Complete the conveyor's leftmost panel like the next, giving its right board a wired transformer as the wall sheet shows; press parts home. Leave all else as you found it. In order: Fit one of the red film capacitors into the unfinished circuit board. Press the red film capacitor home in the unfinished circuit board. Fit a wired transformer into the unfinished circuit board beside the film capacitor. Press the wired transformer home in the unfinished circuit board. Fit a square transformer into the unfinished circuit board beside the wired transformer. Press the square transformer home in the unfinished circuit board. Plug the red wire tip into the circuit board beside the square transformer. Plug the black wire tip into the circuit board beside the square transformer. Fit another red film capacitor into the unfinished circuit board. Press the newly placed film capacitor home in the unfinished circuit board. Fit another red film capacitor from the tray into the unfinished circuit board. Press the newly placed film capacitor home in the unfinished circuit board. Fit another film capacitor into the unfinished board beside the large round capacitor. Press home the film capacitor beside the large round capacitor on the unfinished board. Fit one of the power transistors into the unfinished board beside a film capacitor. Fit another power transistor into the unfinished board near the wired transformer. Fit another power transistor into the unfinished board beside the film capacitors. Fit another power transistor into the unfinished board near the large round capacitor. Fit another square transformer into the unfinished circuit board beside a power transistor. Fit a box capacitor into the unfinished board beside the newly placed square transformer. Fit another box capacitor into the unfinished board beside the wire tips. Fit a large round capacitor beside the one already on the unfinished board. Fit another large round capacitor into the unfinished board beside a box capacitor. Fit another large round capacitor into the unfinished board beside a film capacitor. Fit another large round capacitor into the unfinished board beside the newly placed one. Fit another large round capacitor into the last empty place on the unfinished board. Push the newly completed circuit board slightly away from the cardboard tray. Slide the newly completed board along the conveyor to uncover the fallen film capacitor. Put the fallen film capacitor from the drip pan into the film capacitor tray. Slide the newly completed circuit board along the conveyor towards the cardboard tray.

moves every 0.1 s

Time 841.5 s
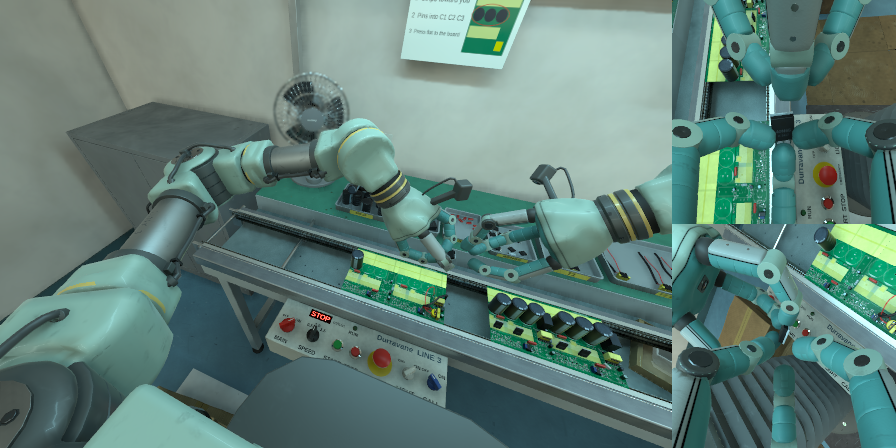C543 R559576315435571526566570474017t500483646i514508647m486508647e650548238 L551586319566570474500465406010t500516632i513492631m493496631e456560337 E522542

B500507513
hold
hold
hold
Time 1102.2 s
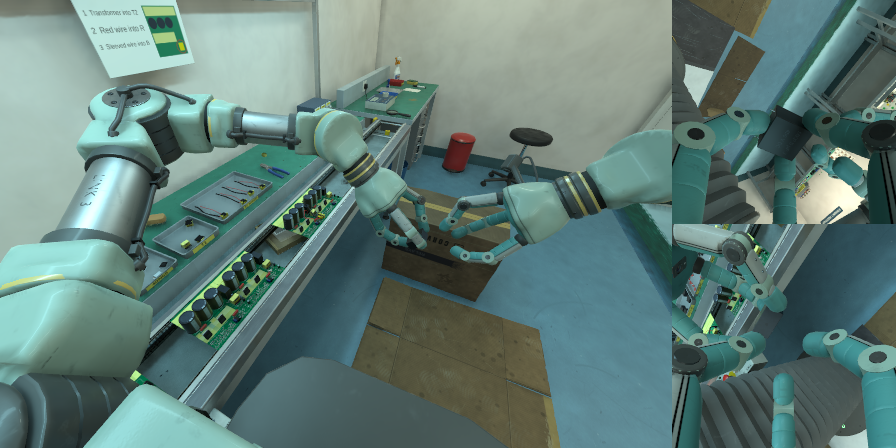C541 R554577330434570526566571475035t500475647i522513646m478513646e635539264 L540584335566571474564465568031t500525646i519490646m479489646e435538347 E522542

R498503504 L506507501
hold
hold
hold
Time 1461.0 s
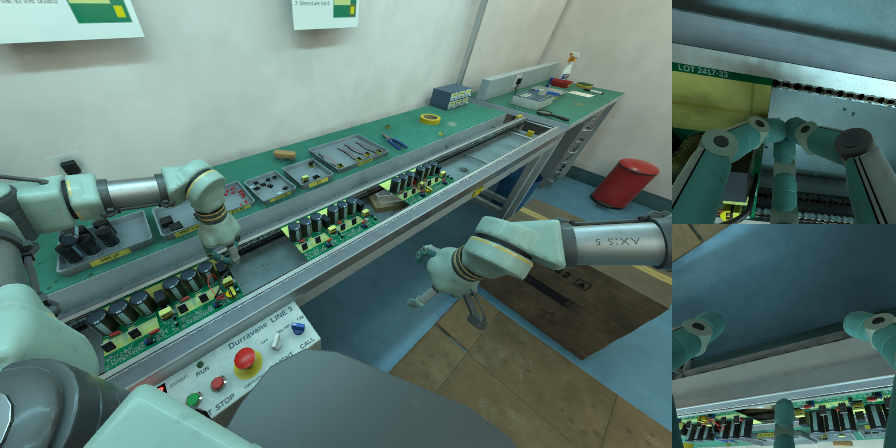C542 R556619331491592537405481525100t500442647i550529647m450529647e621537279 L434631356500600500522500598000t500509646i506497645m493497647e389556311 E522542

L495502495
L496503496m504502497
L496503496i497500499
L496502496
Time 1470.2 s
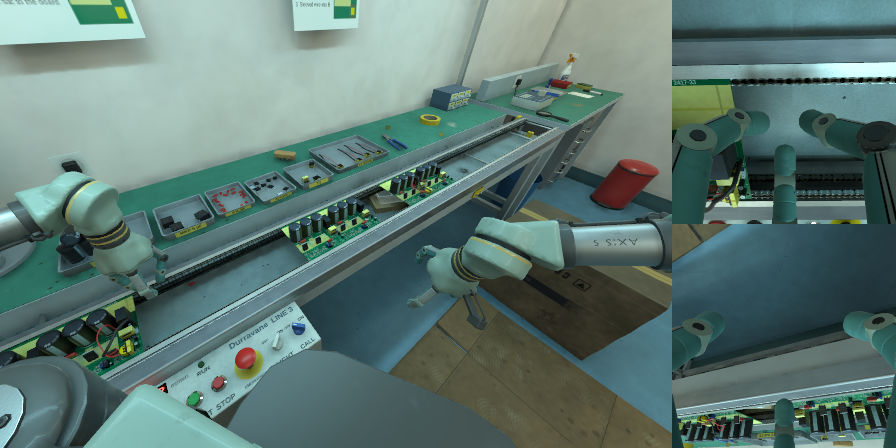C542 R556619331491592537405481525100t500442647i550529647m450529647e622538279 L399623332500600499543501590033t500526647i520487647m479489647e370555273 E522542

L508494514497521497500t500525500i523487500m477486500
L506499512496521496500t500519500i518490500m482489500
L505500512496521496500t500511500i511494500
L505500512497521496500t500504500i505498500
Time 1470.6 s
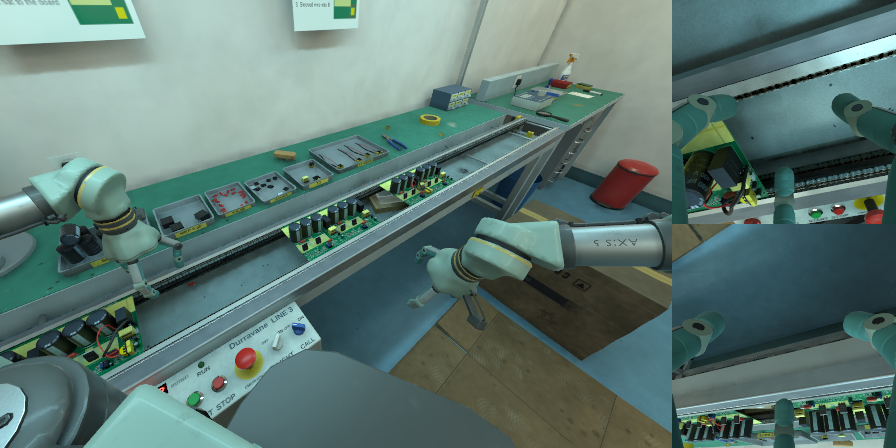C542 R556620331492592537405481525100t500442647i550529647m450529647e622538279 L401621336504600495566501575083t500550647i543475647m457476647e372555279 E522542

L505501512497520496500m499499500
L506500512497520495500t500499500
L506500512497521495500i499501500m501500500
L505500512497521495500
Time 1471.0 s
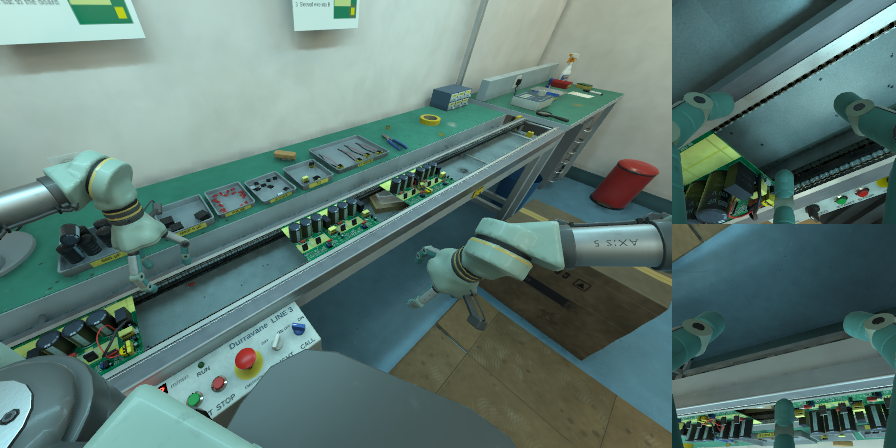C542 R556620331491592537405481525100t500442647i550529647m450529647e622538279 L402621340507599490581500558086t500551647i544474647m456475647e374555284 E522542

L505501512497521494500
L506500512498520494500
L505501512498520494500
L505502512498520494500
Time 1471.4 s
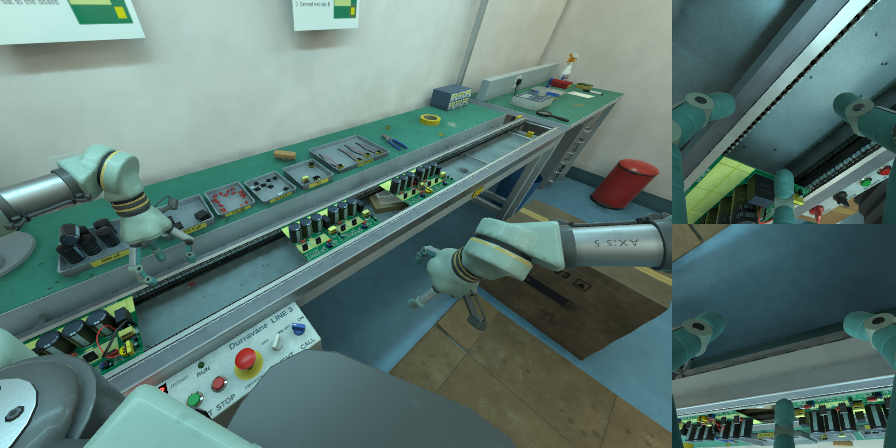C542 R556620331491592537405481525100t500442647i550529647m450529647e622538279 L403621345512598484595494532084t500550647i543475647m456475647e376555290 E522542

L505505511498519494500
L506512509499513495500
L506518505500506498500
L505516502
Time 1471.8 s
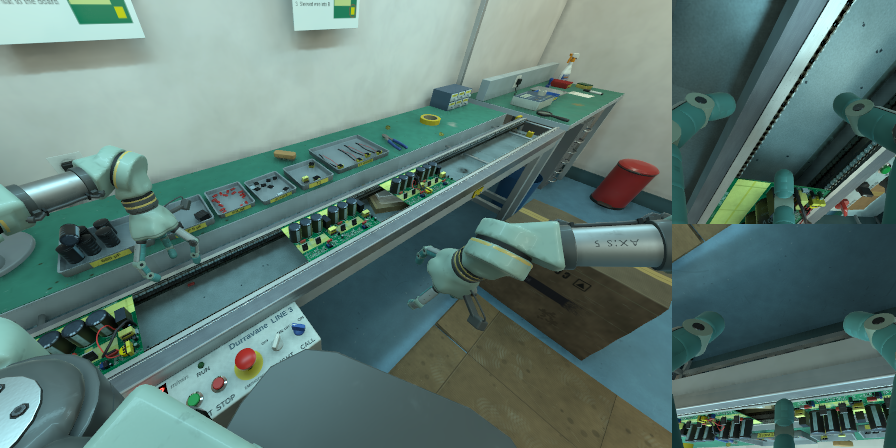C542 R556620331491592537405481525100t500442647i550529647m450529647e622538278 L405625348515597480598488514084t500550647i543475647m456475647e379556295 E522542

hold
hold
hold
hold
hold
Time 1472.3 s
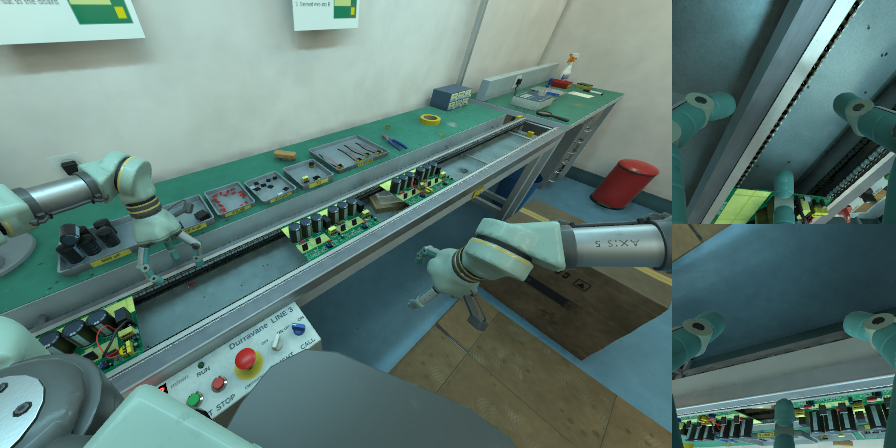C542 R556619331491592537405481525100t500442647i550529647m450529647e622538279 L405627348514597481598488514084t500550647i543475647m456475647e379557295 E522542

L503511501502500501500
L504521501503500502500
L504528499504500503500
L503528499
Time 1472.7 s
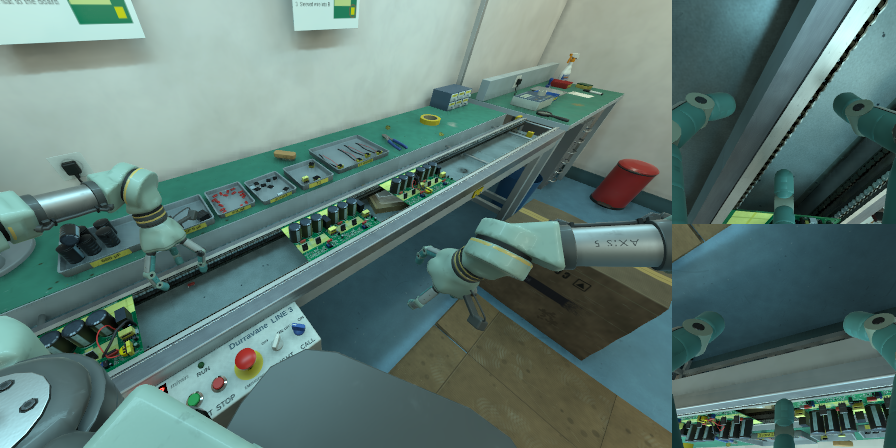C542 R556620331491592537405481525100t500442647i550529647m450529647e622538279 L406634348512598484599490514084t500550647i543475647m456475647e379557295 E522542

L503525499
L503521499499500500500
L503516498496500498500
L504511498494500495500
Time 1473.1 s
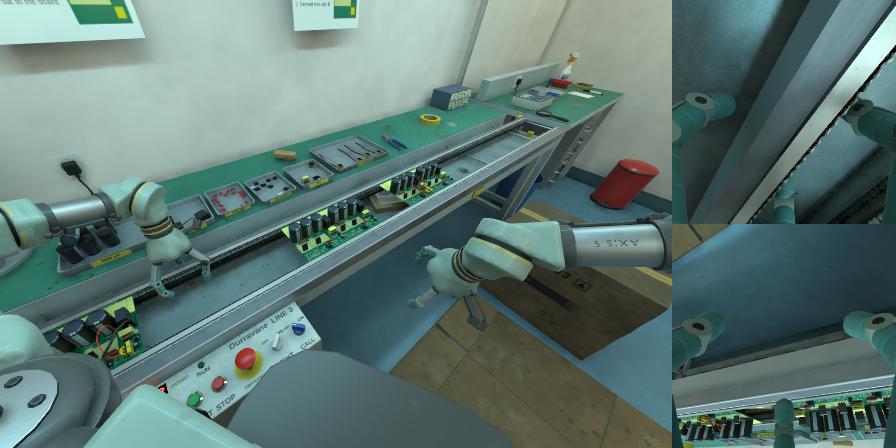C542 R556620331491592537405481525100t500442647i550529647m450529647e622538279 L406641347513598482598489514084t500550647i543475647m456475647e380559296 E522542

L504506498491500492500
L504503498488500491500
L503500499487501491500
L503499499487501491500
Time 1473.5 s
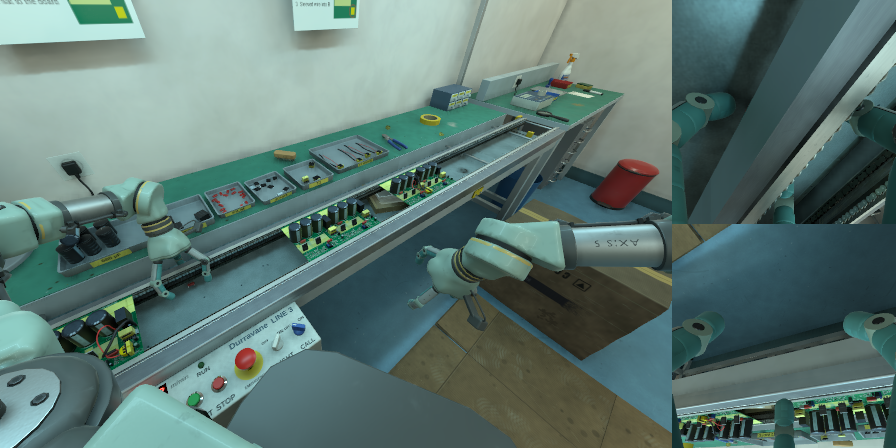C542 R556620331491592537405481525100t500442647i550529647m450529647e622538279 L407642346524592469597481516084t500550647i543475647m456475647e383561301 E522542

L503498499488500491500
L503498499490500493500
L502499500494500496500
hold
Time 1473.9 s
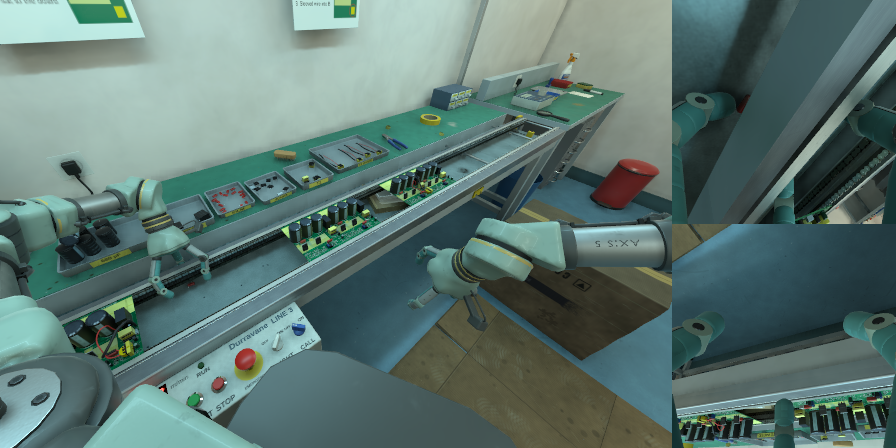C542 R556620331491592537405481525100t500442647i550529647m450529647e622538278 L407641346531586459595474518084t500550647i543475647m456475647e386563306 E522542

hold
L503500499500500500500
hold
hold
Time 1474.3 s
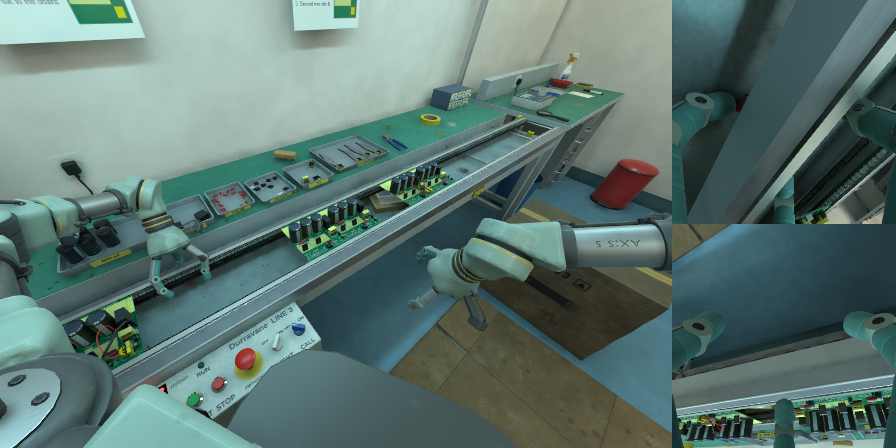C542 R556619331491592537405481525100t500442647i550529647m450529647e622538278 L407640346531586459595474518084t500550647i543475647m456475647e386563306 E522542

L503501499497500498500
L504500499494500496500e507503509
L504499498491500494500
L504497499491500493500
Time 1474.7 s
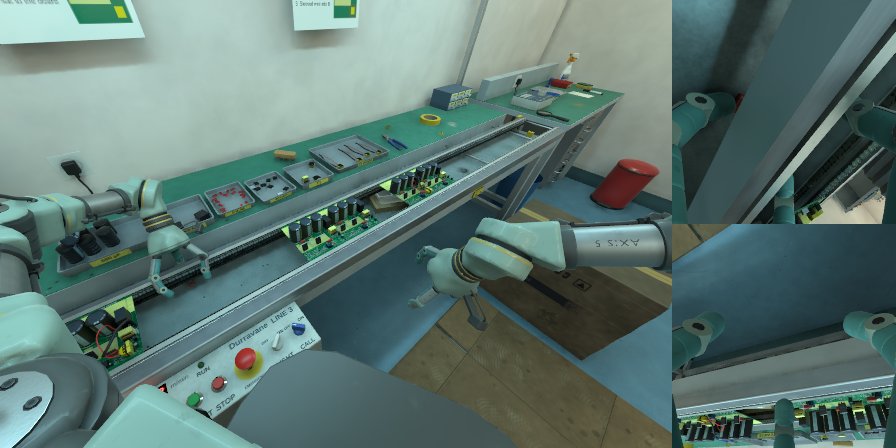C542 R556619331491592537405481525100t500442647i550529647m450529647e622538278 L408640345536580453593471520084t500550647i543475647m456475647e388563309 E522542

L503498498490500493500
L504498498491500493500
L505499496491500494500
L505498496492500494500
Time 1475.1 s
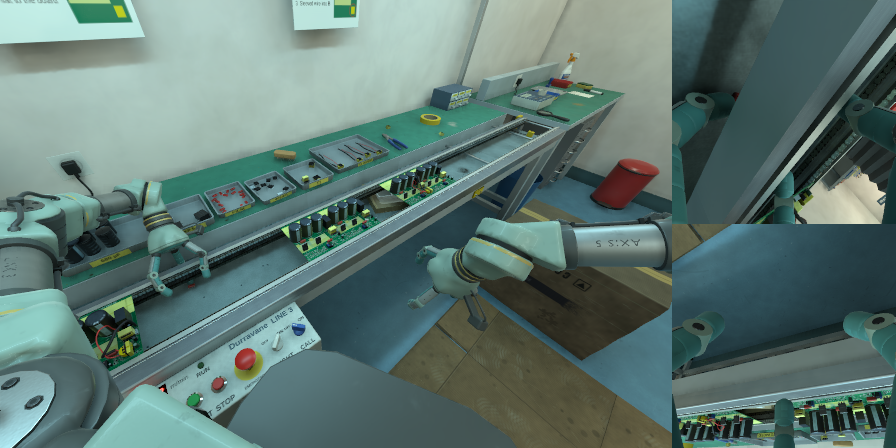C542 R556619331491592537405481525100t500442647i550529647m450529647e622538278 L409639344543571444590465524084t500550647i543475647m456475647e393566314 E522542

L505499495492500495500
L506499495493500495500
L506499494493500496500
L507499493493500495500
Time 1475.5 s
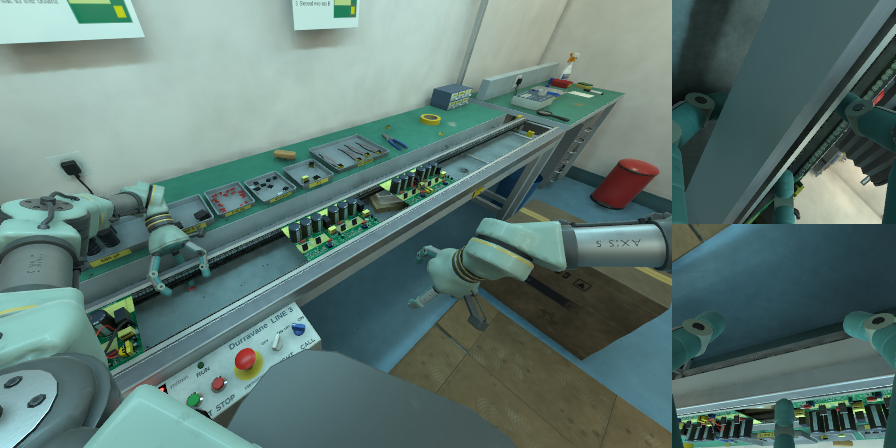C542 R556619331491592537405481525100t500442647i550529647m450529647e622538278 L409638343547563438588461528084t500550647i543475647m456475647e397568318 E522542

L507499492493500496500
L507499492494500496500
hold
L506500495
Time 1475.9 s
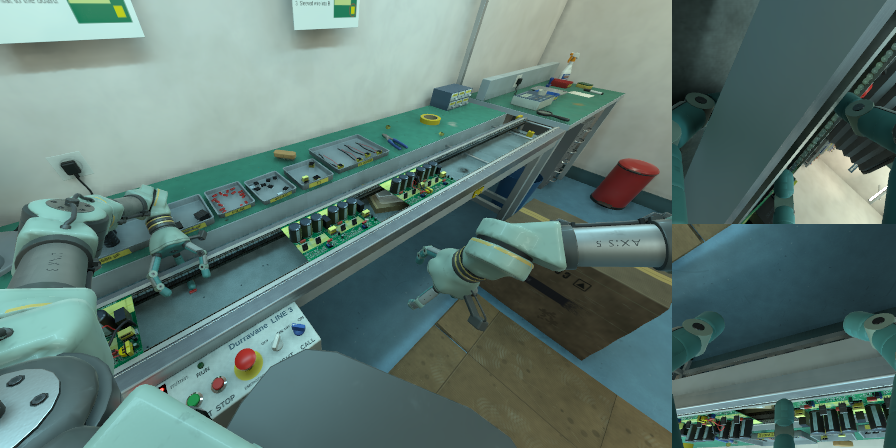C542 R556619331491592537405481525100t500442647i550529647m450529647e622538278 L410637342550557434586459530084t500550647i543475647m456475647e401571320 E522542

hold
L505500495
hold
hold
hold
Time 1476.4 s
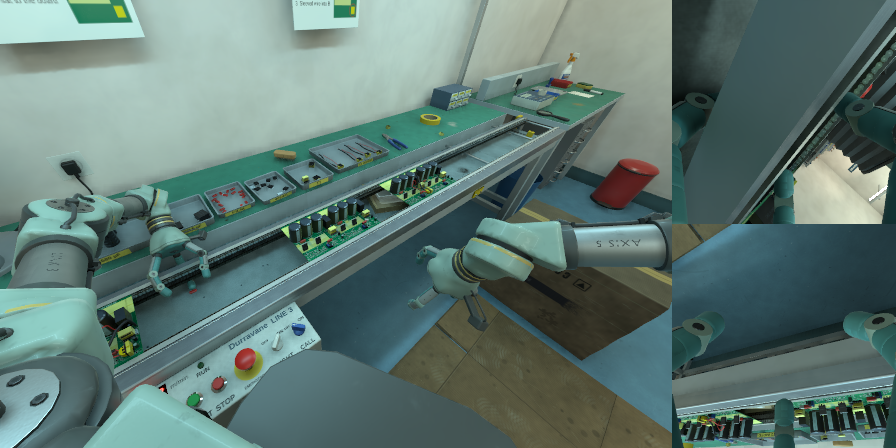C542 R556619331491592537405481525100t500442647i550529647m450529647e622538278 L410637342550557434586459530084t500550647i543475647m456475647e401571320 E522542

L502501497502500502500
L500501500506500504500
L499502502509500507500
L499502502512500509500
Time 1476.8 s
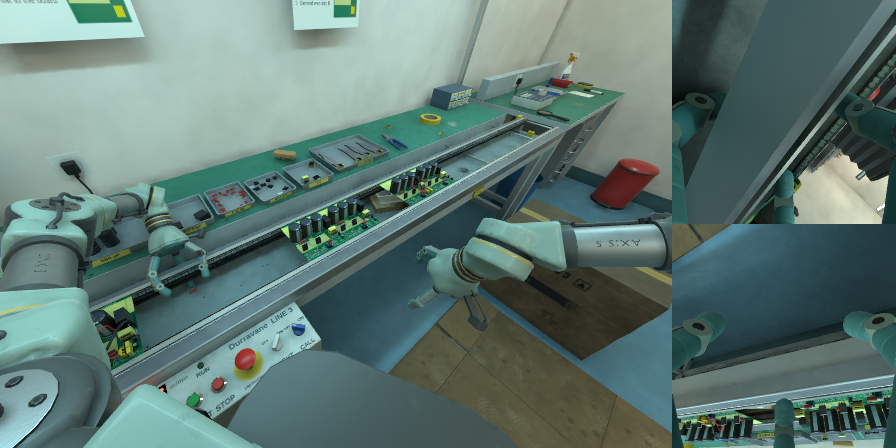C542 R556619331491592537405481525100t500442647i550529647m450529647e622538278 L409638343547563438588461528084t500550647i543475647m456475647e398568318 E522542

L499503502513500511500
L499504502515500511500
L500505503516500512500
L501505502516500512500
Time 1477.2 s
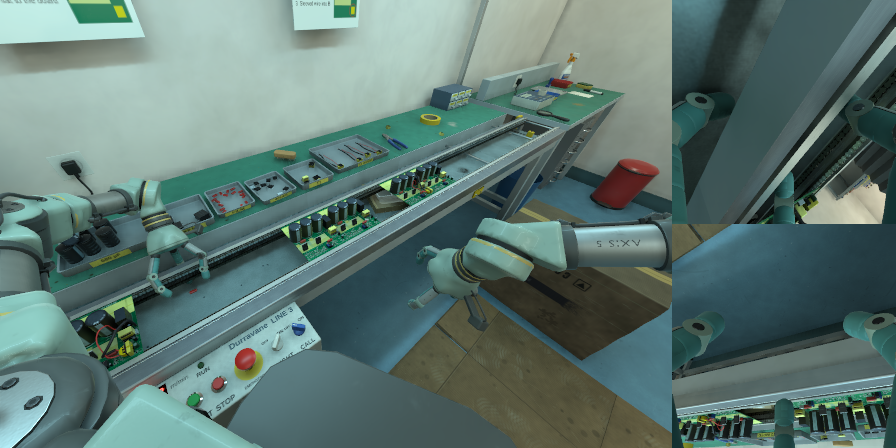C542 R556619331491592537405481524100t500442647i550529647m450529647e622538278 L408639345537579451593470521084t500550647i543475647m456475647e389564310 E522542

L501505502516500513500
L501505502517500513500
L501503502517500512500
L501499503516500512500
